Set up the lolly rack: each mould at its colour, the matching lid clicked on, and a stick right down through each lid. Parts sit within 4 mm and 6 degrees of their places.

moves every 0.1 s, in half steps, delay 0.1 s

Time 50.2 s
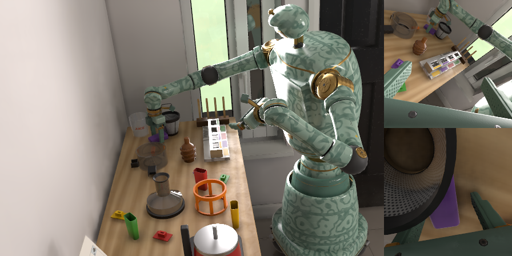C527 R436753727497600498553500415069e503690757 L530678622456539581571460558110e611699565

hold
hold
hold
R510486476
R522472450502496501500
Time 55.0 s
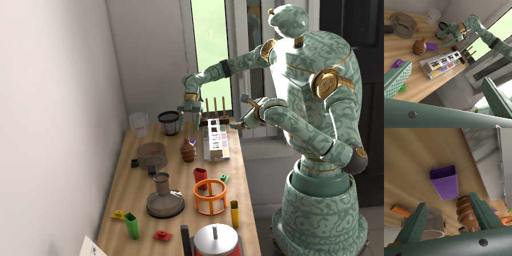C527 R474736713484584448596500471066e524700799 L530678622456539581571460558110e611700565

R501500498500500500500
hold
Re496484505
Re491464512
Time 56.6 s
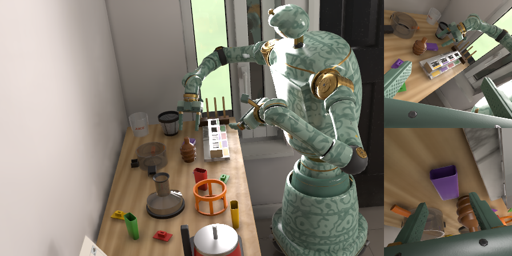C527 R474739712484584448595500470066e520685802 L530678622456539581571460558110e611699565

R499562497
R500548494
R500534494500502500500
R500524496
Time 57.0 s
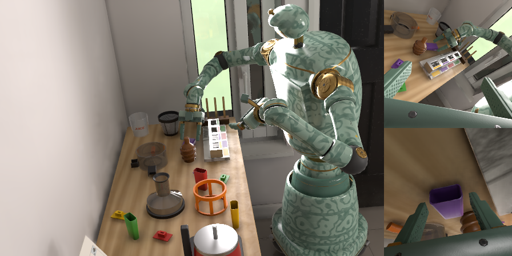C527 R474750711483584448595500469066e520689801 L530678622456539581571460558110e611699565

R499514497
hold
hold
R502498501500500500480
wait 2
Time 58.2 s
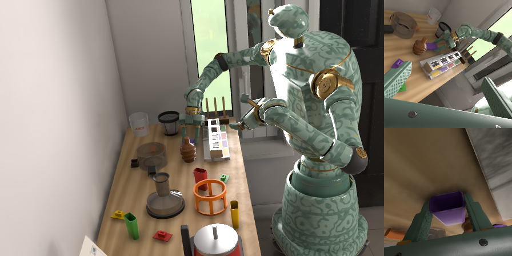C527 R474753711483584448595500468049e520691800 L530678622456539581571460558110e611699565

R499438502502494507500
R496444505503486514500
R491462505505478521500
R484472507506474524500
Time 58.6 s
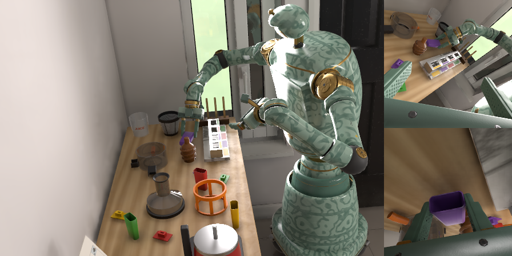C527 R473743711481584449596506473049e520687801 L530678622456539581571460558110e611699565

R484474509508474524500e500480506
R483474511509474525500
R482474512509474525500
R482474512509474525500
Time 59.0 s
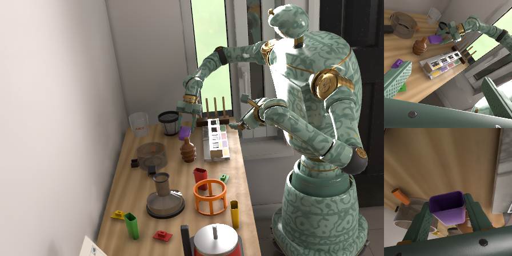C527 R469737714475582449596528497049e521682803 L530678622456539581571460558110e611700565

R483474511509474525500
R483476511509474525500
R482476512510476523500
R482476512512476524500
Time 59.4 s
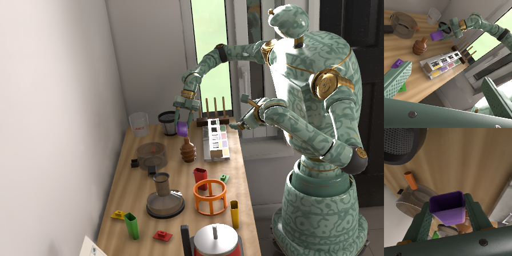C527 R465732716470581450589543515049e521680804 L530678622456539581571460558110e611700565

R480474512512476524500
R480474512512476524500
R480474512514476525500
R482476512514476525500
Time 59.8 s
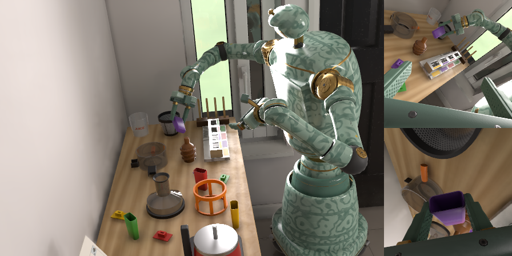C527 R461727718464579451575556535049e522678805 L530678622456539581571460558110e611700565

R482474512514476525500
R482474512514476525500
R482476512515476523500
R483474511515476523500
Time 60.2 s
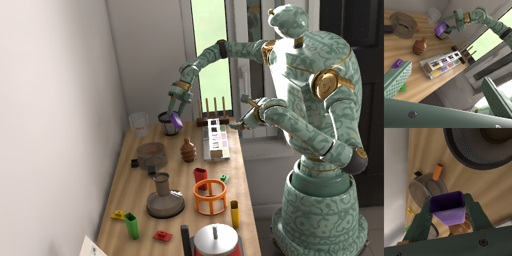C527 R457721721458577452555563554049e522676806 L530678622456539581571460558110e611700565

R483474511516476524500
R482474512516478524500
R484474513516478524500
R484474513516478524500
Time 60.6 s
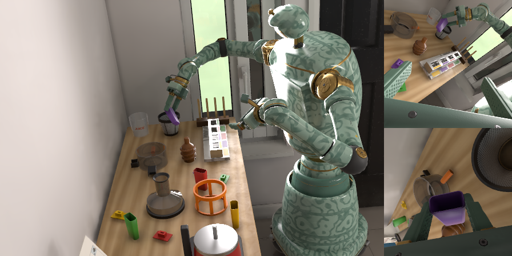C527 R452715724452575454529563572049e523673807 L530678622456539581571460558110e611700565

R483474511516478524500
R483474511519478523500e501484503
R482474512519478523500
R482474512519478523500
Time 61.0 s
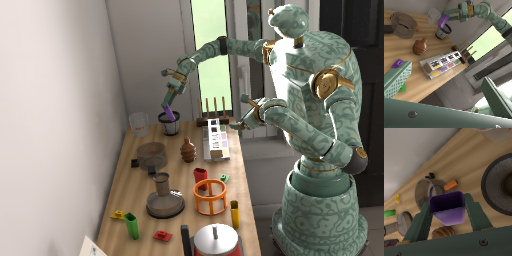C527 R449711726447572455508556582049e523671807 L530678622456539581571460558110e611700565

R484474513519478523500
R485474511521478523500
R483474511521480523500
R483474511522480521500
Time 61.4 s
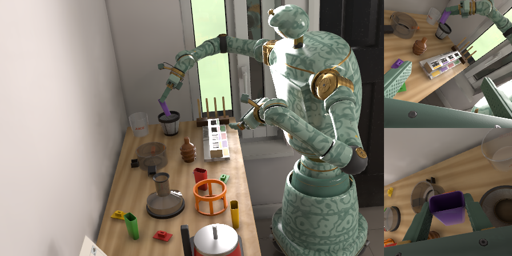C527 R445705729442569457484542589049e524669808 L530678622456539581571460558110e611700565

R484474513522480521500
R484472513522480521500
R482474512522480521500
R483474511522480521500
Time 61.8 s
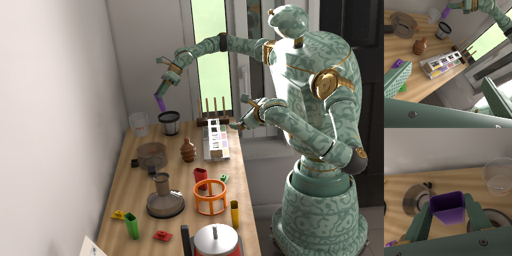C527 R441699732437566459462520590049e524667808 L530678622456539581571460558110e611700565

R482472512522482520500
R473470515516488515500
R467468517510494508500
R479478511505498504500
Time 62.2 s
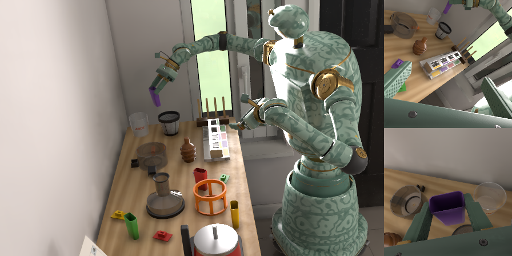C527 R436694734433563461451503587049e523666807 L530678622456539581571460558110e611700565

hold
hold
hold
hold
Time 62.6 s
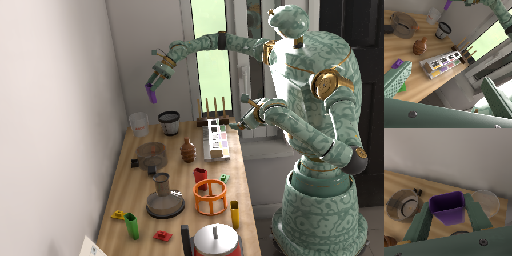C527 R433691735433563461450500587049e522665807 L530678622456539581571460558110e611700565

B499503498
B498508495
B497514492
B496520488
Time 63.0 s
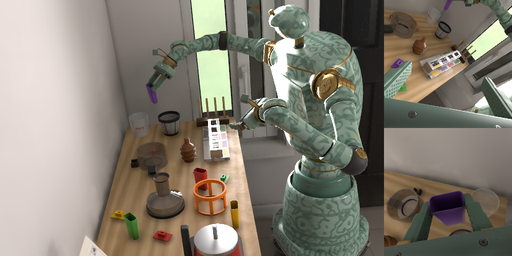C527 R436691735432563462451500587049e526665805 L530678621457539582572460557110e611700562

R500498500 B495525484
B494530481
B494534479
B493539476
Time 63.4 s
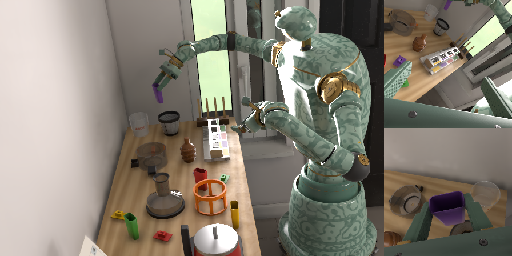C527 R442691735431563465456500590049e534665801 L532678615461539583575460553110e609700555

B492543474
B491547471
R503498499 B490550469
B490553468
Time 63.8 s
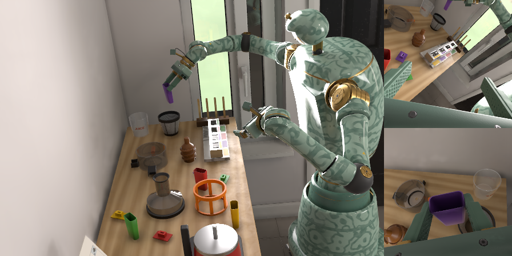C527 R457691731428563472464500593049e556665787 L534678604470539587580460546110e605700535

B490555467
B490557465
B490558464
B489558464
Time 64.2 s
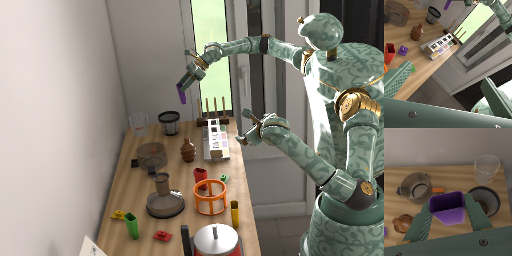C527 R470691726425563479473500596049e572665775 L535678593478539589583460538110e601700520

B489558465
B490557465
B490556466
B490553467
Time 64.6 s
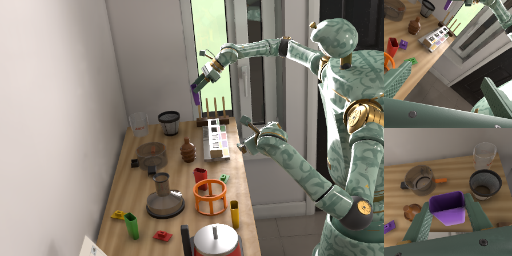C527 R486691719423563487484500599049e592665757 L536678579488539591587460529110e593700500

B490551469
B491548471
B492545472
B492541474
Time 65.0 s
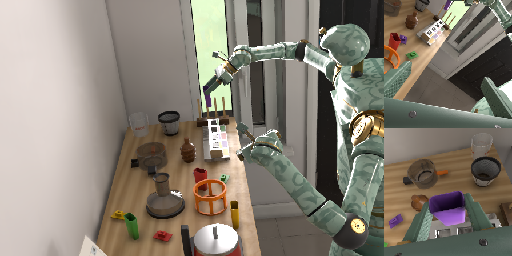C527 R498691712423563495493500600049e608665739 L535678568496539592590460520110e584700483

B493537477
B494532481
B494528483
B495522487
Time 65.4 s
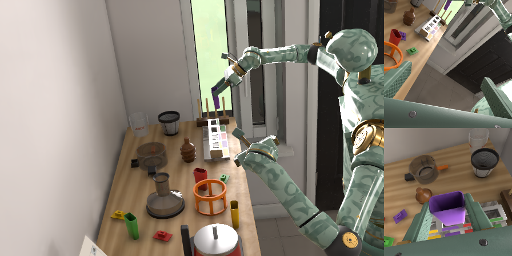C527 R507691706422563500500500600049e618665725 L533678560502539592591460514110e576700471

B497516490
B498511493
hold
hold
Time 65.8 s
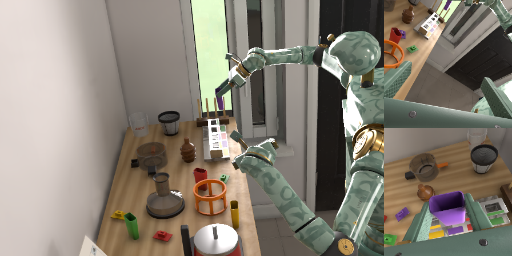C527 R510691704422563502503500600049e623665718 L533678557505539592591460512110e572700466

hold
hold
hold
hold
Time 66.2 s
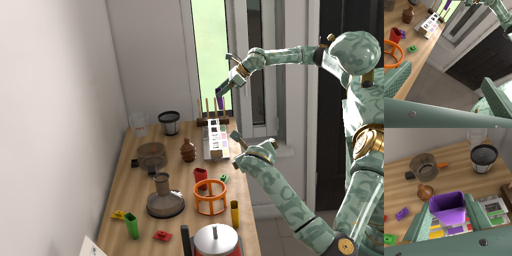C527 R510691704422563502503500600049e623665718 L533678557505539592591460512110e572700466

hold
R500534496500498500500
R498572488
R499592487500496500500
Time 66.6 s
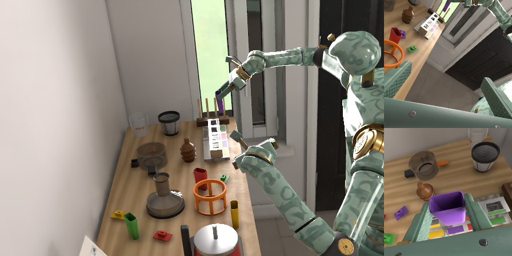C527 R510696703423563502502500600049e623666718 L533678557505539592591460512110e572700466

R499596487
R499590487499498502500
R498574488
R498542493500498500500
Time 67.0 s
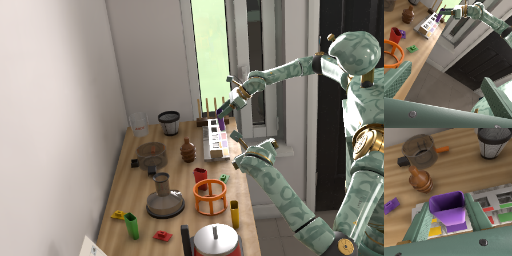C527 R509718700422563500500500600049e622675717 L533678557505539592591460512110e572700466

R501512498
hold
hold
R475502499499500508500
R451508498500500515500e468510489
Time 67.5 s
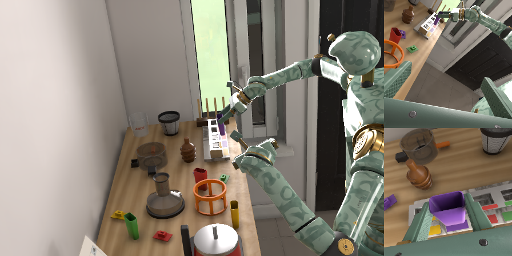C527 R508720700422562499500501600049e620676717 L533678557505539592591460512110e572700466

R463518496500500511500e474514490
R487524499500500504500e490516494
R500528500e497514497
R500528500
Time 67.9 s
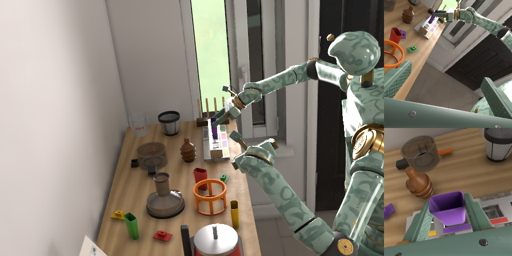C527 R502724700418557499500501600049e616679715 L533678557505539592591460512110e572699466

R501530498
R501526498
R502522501
R502518501
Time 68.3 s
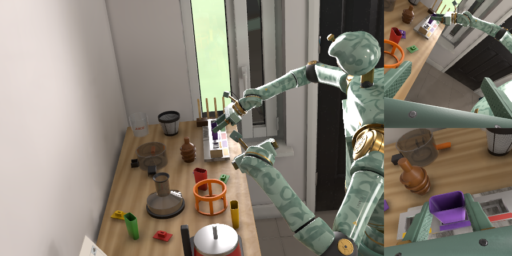C527 R502731699418557499499501600049e616682715 L533678557505539592591460512110e572700466

hold
R503502499
hold
hold
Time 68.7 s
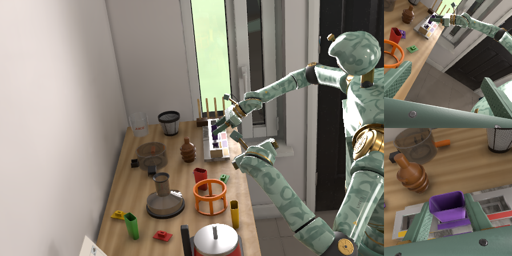C527 R502733699418557499500500600049e615683714 L533678557505539592591460512110e572700466

hold
R502500501500500500510
hold
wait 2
R503492499 L500504500499500502460
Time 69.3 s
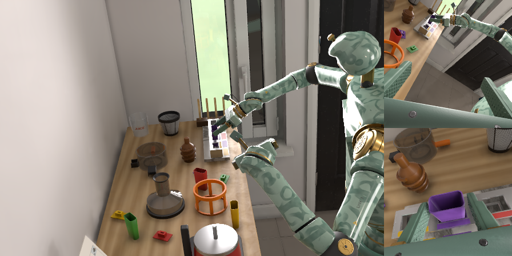C527 R502733700418557499499500600059e616683714 L533678557505539592591460512110e572700466

R515466495499500497500 L490528503491506507460
R525438486500498494500 L481554503482510512460
R511438455501496486500 L475568503478512517483
R495450421501496477500e454462486 L473574504475512520500
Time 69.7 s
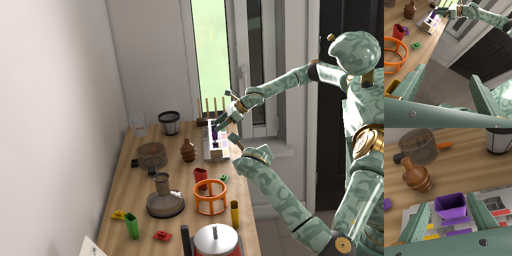C527 R505726698419559499499500600059e618680716 L530684557507545589593466511062e571699466

R485454402500494472500e434456476 L471576504475512520500
R486456404502494473500 L471574504475512520500
R486464415503496482500 L471574504477512521500
R486472432502498490500 L471572504477514521500
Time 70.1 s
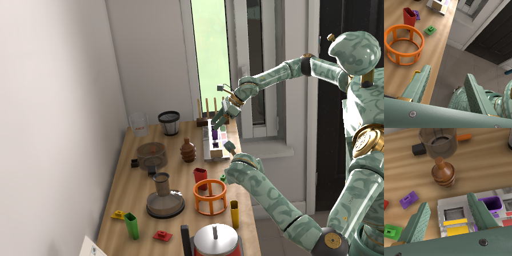C527 R502715677433574496495500600059e603670710 L523703558506563577598484505054e566698470

R492486460500500496500 L471572504477514521500
R498494488 L471570504479512522500
L476566506486506514500
L480556507493502506500
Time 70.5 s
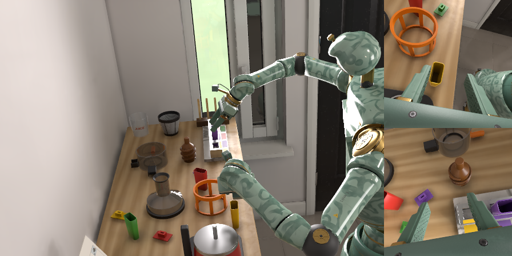C527 R500713670435576497494500600059e599668707 L517717559504575566600497497054e563699473

L488534504
L497510501
hold
hold
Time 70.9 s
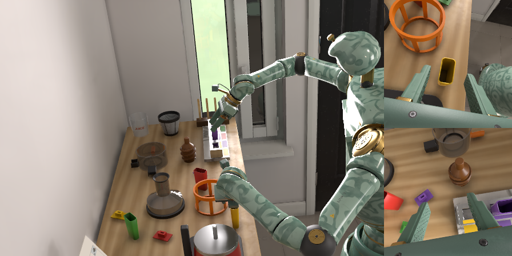C527 R500713670435576496494500600059e599668707 L514726560503577564600500496054e562701475

hold
hold
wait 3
L502520512500498500494
L504540523
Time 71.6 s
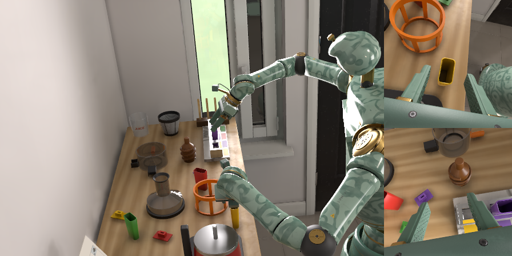C527 R500713670435576496494500600059e599668707 L514727561502577564600500497048e562702476

L504544523500498500500
L502536518
R501498498 L501526513
L503518510
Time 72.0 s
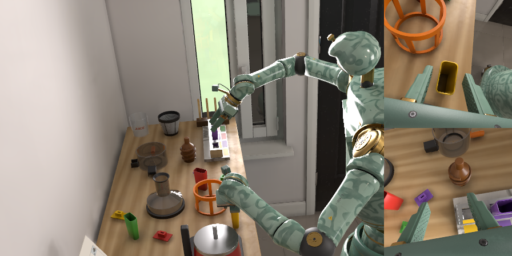C527 R500713670435576496494500600059e599668707 L514735565502577564600500498048e562705478

L500510504
hold
hold
L502498501499500502476
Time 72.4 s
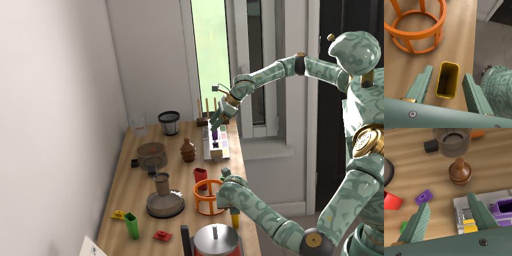C527 R500713670435576496494500600059e599668707 L514737566502577564600500498048e562707479

hold
hold
L501498498
hold
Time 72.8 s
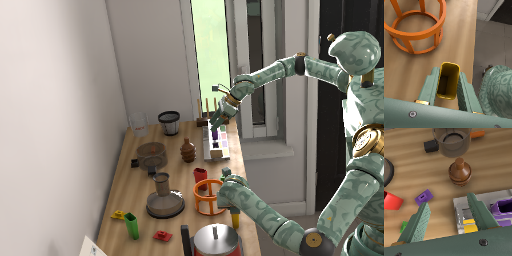C527 R500713670435576496494500600059e599668707 L514737566501577564600500498027e563707479

hold
hold
L502462501500498500500
L501426503e485480500
L499408513500496500500
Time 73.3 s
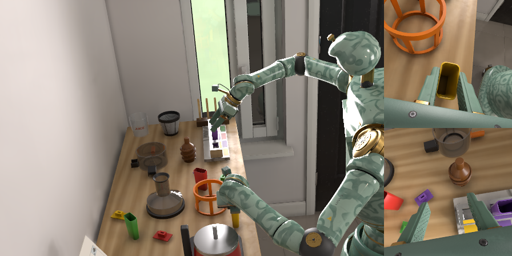C527 R500713670435576496494500600059e599668707 L514734566501577564600500499027e562706479

L502406527501494498500
L504416551500494500500
L508434574502494501500
L509452592502494501500
